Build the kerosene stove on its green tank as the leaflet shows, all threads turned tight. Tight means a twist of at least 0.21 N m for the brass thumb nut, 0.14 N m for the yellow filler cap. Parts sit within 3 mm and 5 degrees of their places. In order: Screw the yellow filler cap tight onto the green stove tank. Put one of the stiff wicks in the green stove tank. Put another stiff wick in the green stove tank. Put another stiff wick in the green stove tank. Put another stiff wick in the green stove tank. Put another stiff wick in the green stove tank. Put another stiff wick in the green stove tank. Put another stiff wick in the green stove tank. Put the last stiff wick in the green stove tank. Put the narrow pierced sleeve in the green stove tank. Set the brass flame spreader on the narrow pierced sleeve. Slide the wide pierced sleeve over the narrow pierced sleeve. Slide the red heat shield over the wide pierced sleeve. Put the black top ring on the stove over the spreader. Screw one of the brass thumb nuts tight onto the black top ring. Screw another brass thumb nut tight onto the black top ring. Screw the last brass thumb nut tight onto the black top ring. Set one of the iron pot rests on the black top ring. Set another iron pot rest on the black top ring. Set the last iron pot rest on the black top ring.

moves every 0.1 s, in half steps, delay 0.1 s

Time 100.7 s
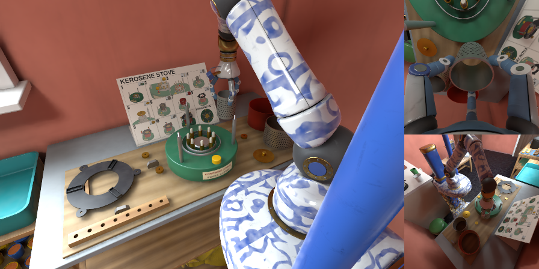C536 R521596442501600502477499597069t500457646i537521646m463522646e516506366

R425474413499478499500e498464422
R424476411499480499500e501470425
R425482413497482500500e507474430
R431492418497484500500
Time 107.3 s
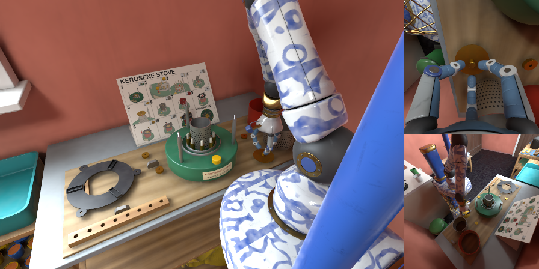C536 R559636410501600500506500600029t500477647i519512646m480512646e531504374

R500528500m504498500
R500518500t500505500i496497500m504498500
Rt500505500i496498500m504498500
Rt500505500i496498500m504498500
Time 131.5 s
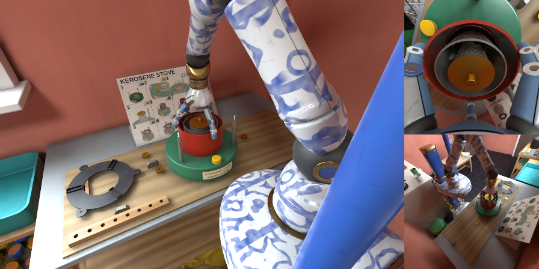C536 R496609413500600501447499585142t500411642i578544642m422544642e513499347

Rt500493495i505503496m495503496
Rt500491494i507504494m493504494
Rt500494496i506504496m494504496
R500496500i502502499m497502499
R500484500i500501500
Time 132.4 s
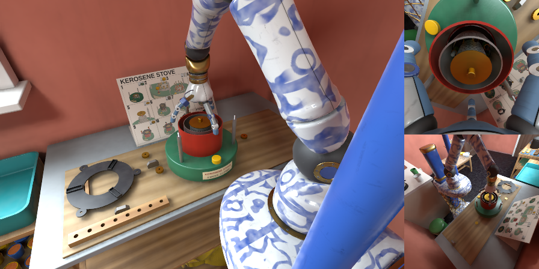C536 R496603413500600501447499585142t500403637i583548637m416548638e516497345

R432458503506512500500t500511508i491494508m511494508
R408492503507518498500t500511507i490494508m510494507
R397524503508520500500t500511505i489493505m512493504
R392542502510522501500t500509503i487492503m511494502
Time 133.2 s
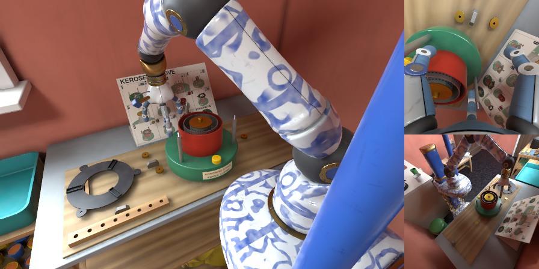C536 R462604413503599511471490595129t500423647i561535647m439535647e497510340

R396546483513526504500t500510500i490495500m510494500e444568481
R396548478512526505500t500510500i490495500m510494500e448572480
R398548472512524505500t500509500i490494500m510494500
R398546466512522505500t500509500i490494500m510494500
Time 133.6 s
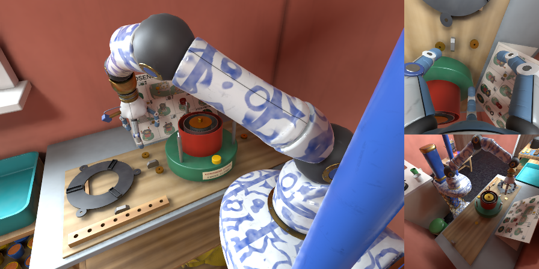C536 R440614409504598519489482598105t500433647i550529647m450528647e485525336

R401546463510522507500t500509500i491494500m509495500
R405552465510520507500t500509500i496497500m504498500
R415558468509516505500t500509500i496498500m503498500
R442560480506512505500t500509500
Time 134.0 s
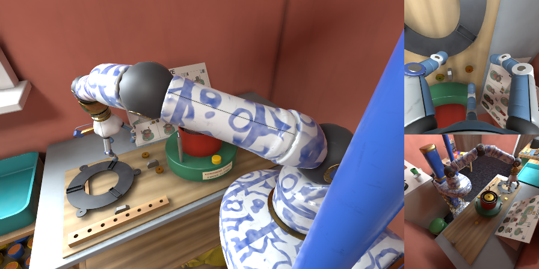C536 R420624402504597525505474597082t500444647i540523647m460523647e477542334

R471554490t500509500
R491534498502502504500t500503500i493496499m507496499
Rt500501500i500499500m501500500
Rt500502500i501500500
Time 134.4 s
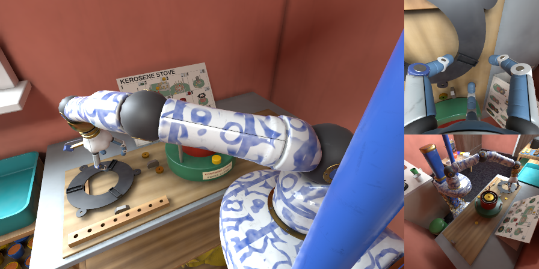C536 R412634399504596528511472595072t500454647i537522647m462521647e474553336

R500498500500500500500m497502500
R500500500
hold
hold
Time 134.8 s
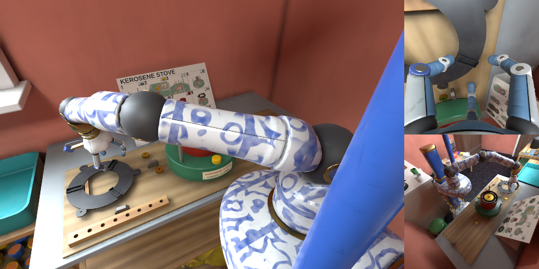C536 R412635399503596528511472595071t500456647i538521647m462522647e474553335

hold
R500514503
R499528504
R499536504
R499534501
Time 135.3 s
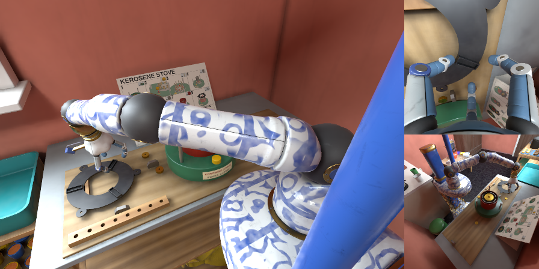C536 R412638399503596528511472595072t500456647i538522647m462522647e474555336

R500522500
hold
Rt500505500i495497500m505497500
Rt500511500i490495500m510494500
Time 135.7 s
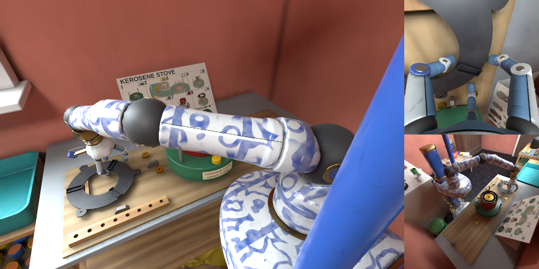C536 R412642399503596527511472595071t500457647i538522647m462522647e473557337

Rt500512500i489494500m510494500
Rt500511500i490494500m510494500
Rt500504498i495496498m505497498
Rt500510496i488492495m511493496
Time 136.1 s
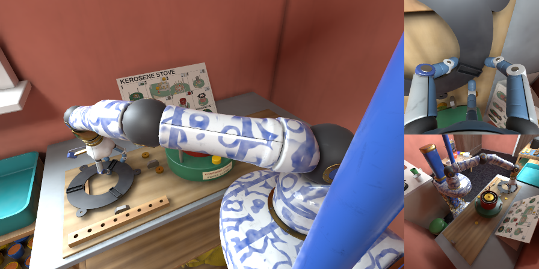C536 R411642399503596528511472595055t500464648i530518647m470518647e473557337

R501504501500502500500t500515494i483489492m516489493
Ri484489493
Rt500518495i484487494m516487494
Ri486486494m514487494
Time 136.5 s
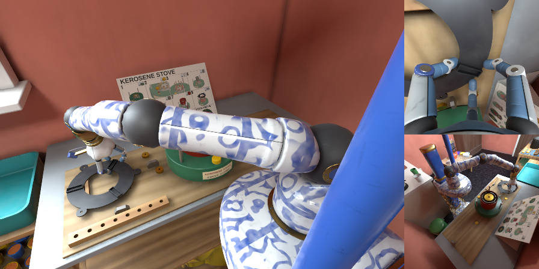C536 R412642399503596528512471595050t500465646i526519645m474519645e473558337

Ri484487494m516488494
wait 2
R500488500
R500476500
R500466500
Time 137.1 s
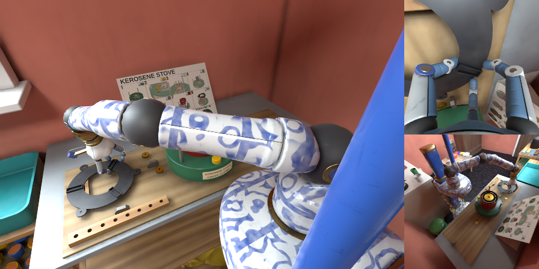C536 R412641399504596529512471595049t500464647i524519646m476519646e473557337

R501466499
R501474499i487487493m512487494
hold
hold
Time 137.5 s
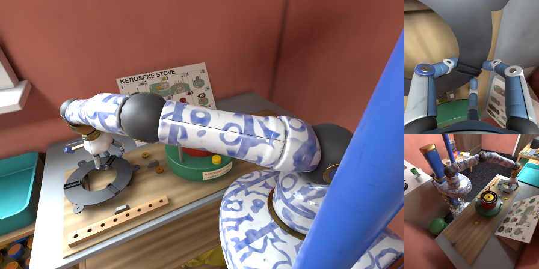C536 R412636399504596529512471595048t500464647i523519646m477519645e474554336

R500498500497500500500
Ri488486494
hold
hold
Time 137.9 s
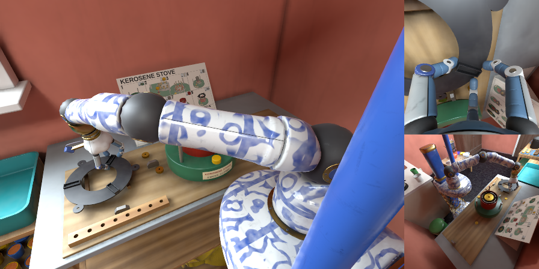C536 R411636399504596528512471595048t500464647i523519646m477519645e474554336

Ri489486494m511486494
hold
R503496500
R503496500496500502500
hold
R500498500497500500500t500519494i489485494m510486494
hold
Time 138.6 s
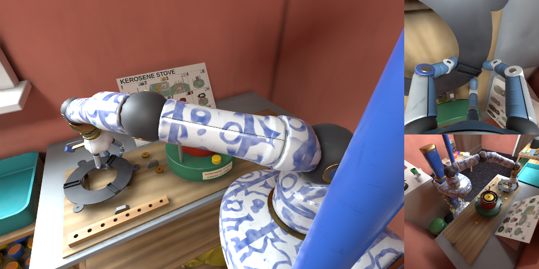C536 R412636399503596528512472595048t500464647i523519646m477519645e474553337

R501484499e501498493
R503458500499502501500e502482491
R506434500497504500500
R509418502497506500500i490484494m510485495
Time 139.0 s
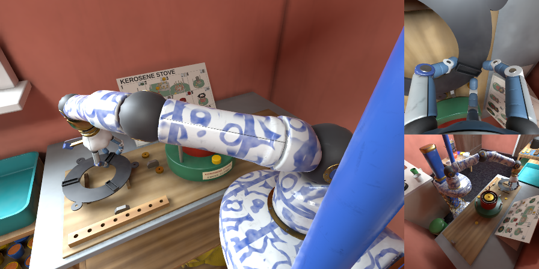C536 R412631399503596528513472595048t500463647i523519646m477519645e474553335

R517412505497506500500
R524410506497506500500
R533414508497508500500
R540420512497508500500
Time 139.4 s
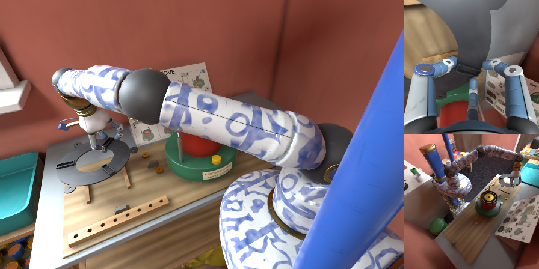C536 R415613401504596527517472595048t500463647i524518646m477518646e476542335

R550426516499508499500m508485494
R560434520499510499500
R569444522497510500500
R575452522497510500500e526452483
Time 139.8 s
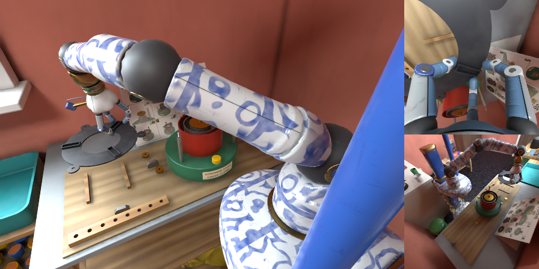C536 R426599404506596527523472593048t500463647i524518646m477518646e481531332

R579462523497510500500e525458485
R580470525497512500500e526460489
R583478527499512499500i491484494e528460496
R585484529499512499500
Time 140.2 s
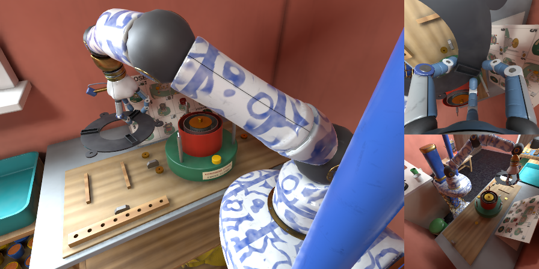C536 R443592410508596526530473591048t500463647i523518646m477518645e487521329

R585488526497510500500
R586488527497510500500
R586488527497510500500m507485495
R585490526497510500500
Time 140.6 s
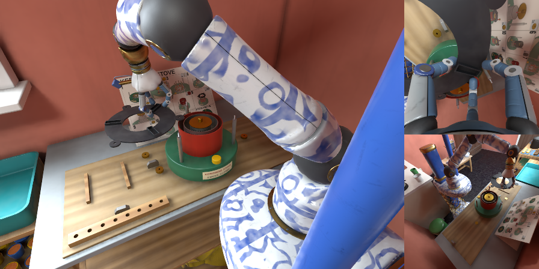C536 R460589416510596526537473589048t500462647i524517646m477518645e492513329

R583490527499510499500
R586488527499510499500e520482508
R586488527497510500500
R585490526497510500500t500521493i492484494
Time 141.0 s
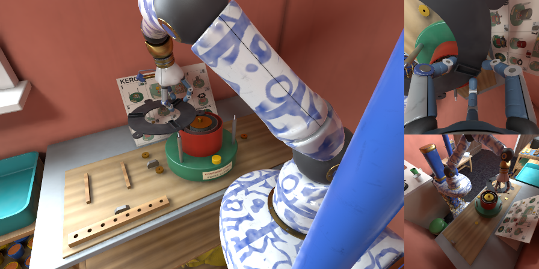C536 R478587422512596525543472586048t500462647i524517646m477518645e497508331

R586490527499510501500
R586490527499508501500
R585492526497508500500
R583500527497506500500m506485495
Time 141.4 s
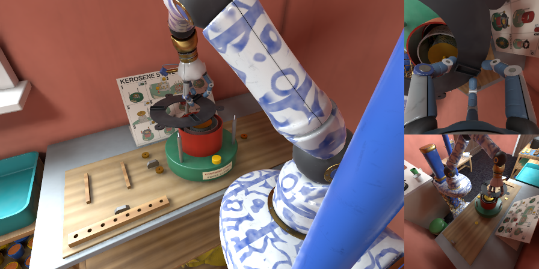C536 R496586427513596524548473583048t500462647i524517646m477517645e503504335

R567516521497506500500
R543532512i493485495
R517534505
R504518501500502500500
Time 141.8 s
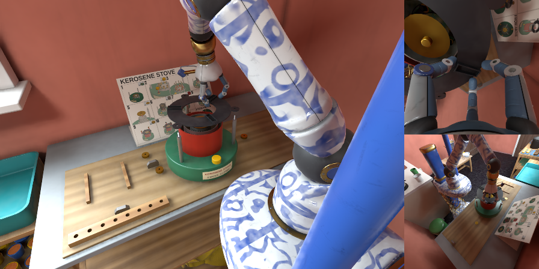C536 R508591431514596523551473582048t500462647i523517646m477517645e506503340

hold
hold
Ri494484495m505485496
R500502500497500503500
R501510501
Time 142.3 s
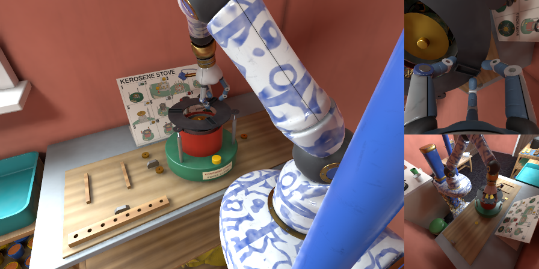C536 R508592432515596523552472581048t500462647i524517646m477517645e505503341

R503518503497500503500
R501522501
R500522500
R501520499
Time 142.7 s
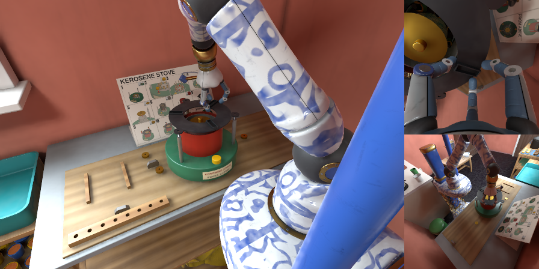C536 R509596432514596523552473581048t500462647i524517646m477517645e505504342

R501516499
hold
hold
hold
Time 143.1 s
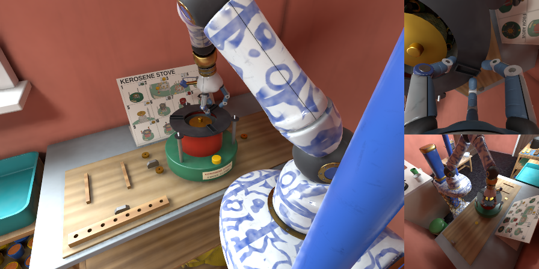C536 R509600432514596523552473581048t500461647i524517646m477517645e504505343

R499498499t500511497i496494498m503494498
R497496497t500501500i500500501m501500500
R497496497500498500500t500499500i501500500m499500500
Rt500498500i502501500m498500500
R501498499499500501500t500498500i503501500m497501500
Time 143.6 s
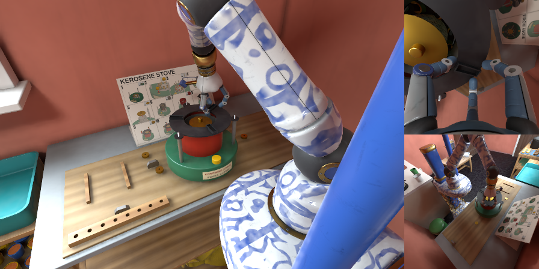C536 R508599432514596523552473581050t500460648i524518646m477518646e504505343

Rt500498500i503501500m497501500
Rt500494499i510504500m490504500
Rt500495499i510504500m490503500
Rt500498499i509503500m491503501
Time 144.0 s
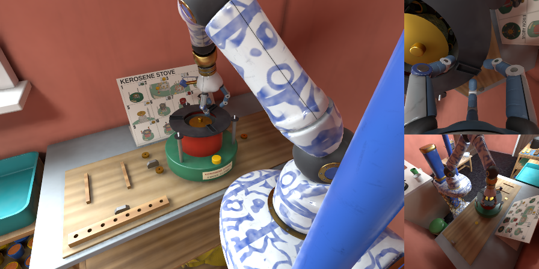C536 R509599432513596523552474581057t500457647i528519646m473519646e504505343

Rt500502500m495501501
R500496500t500503500
R500484500e497500492
R500470500m499500500
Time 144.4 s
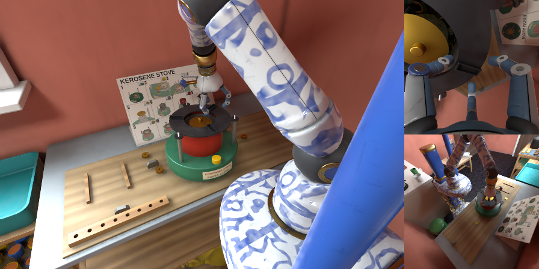C536 R509599432513597523552474581070t500455647i536522646m464522646e504505343

R501458501500494500500
R510454504500488497500t500503500i498498501m502498500
R540466512497472494500t500508500i494496501m507495500
R572486522495456493500t500512500i490494500m510494500
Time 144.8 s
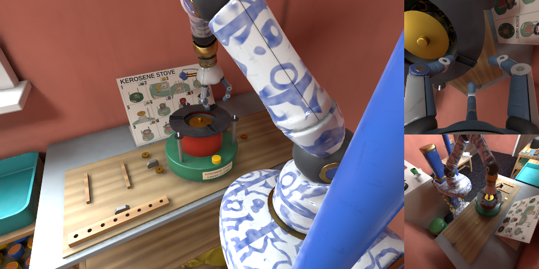C536 R509591432513596523548473584069t500457647i536522646m463521647e506502341

R590514529493442493500t500506500i496497500m504498500
R590538529493434493500t500505499i493496498m507497498
R582556526490428493500t500502500i498499500m502499500
R573566524487424493500t500503499i497498499m503498499
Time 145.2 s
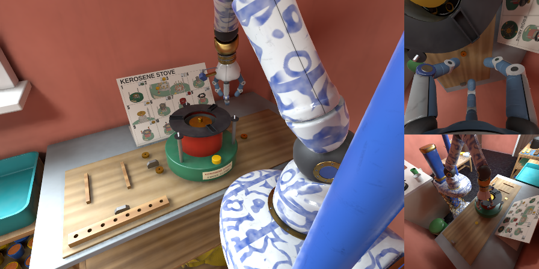C536 R526593437509597522512477597051t500466647i529517646m471517646e518497349

R563576520487422493500t500508498i491495498m508495498
R552586518486422495500t500500501i500500501m499500500
R542592514484426496500t500505499i494496498m506496498
R530598511483430498500t500498501i503501501m498501501e522548583
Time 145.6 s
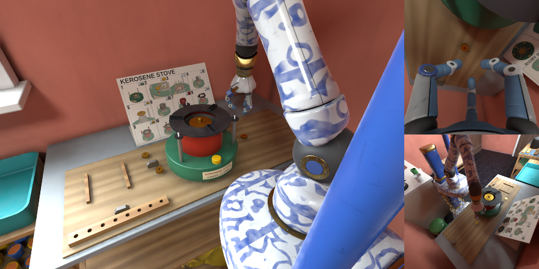C536 R539610441503599515458488590038t500472645i523513645m477513645e527500365

R522600509484436496500
R513596507486444498500m497502502
R509580502490460499500
R503558500494476500500
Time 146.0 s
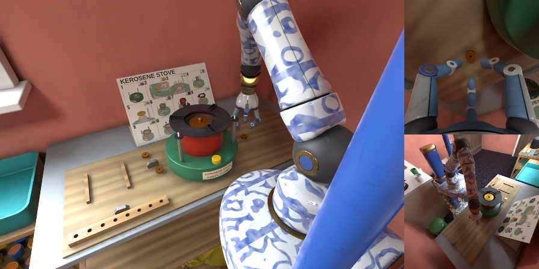C536 R544630443501600503422499563041t500471646i525514646m475514646e531511382

R500530497497488500500
R500510500
hold
R500498500
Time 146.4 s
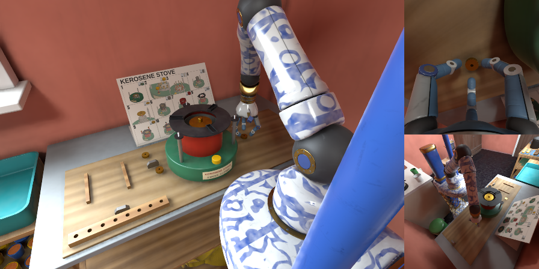C536 R544638442501600500415501553043t500471646i526514646m474515647e532516387

hold
hold
R500510500
R499520499t500502500i498500500m503499500
R499524499t500508500i494497500m507496500
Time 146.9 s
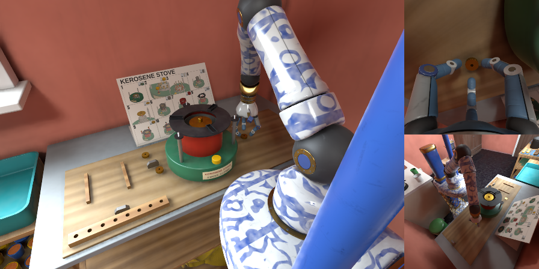C536 R544639442501600500415501553043t500471646i526514646m474515647e532516387

R500522500t500511500i490495500m511494500
Rt500511501i491494501
R500504500t500502499i497498499m504498498
Rt500505498i493496497m508495496
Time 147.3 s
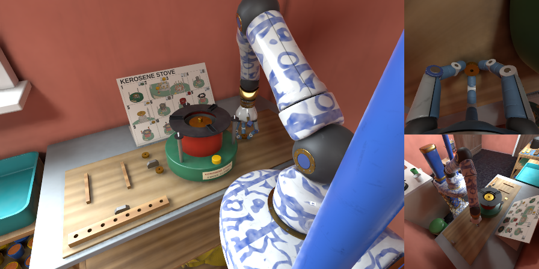C536 R544643442501600500416501554025t500480647i519511647m482510647e532519389

Rt500509495i488493493m512493493
Rt500510495i487493493m513492493
Rm512493494
R500496500500498500500
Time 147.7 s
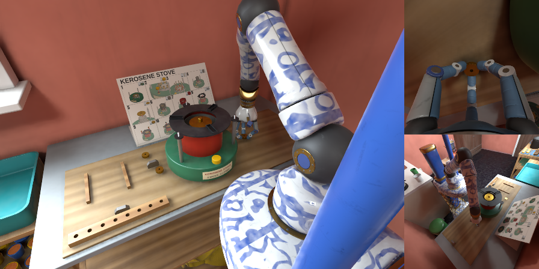C536 R544643442501600500416501554022t500481646i517510646m484510646e532519389

R500478500500490500500i489493494
R500452497500478500500
R495424493500452500500
R492406488500428500500
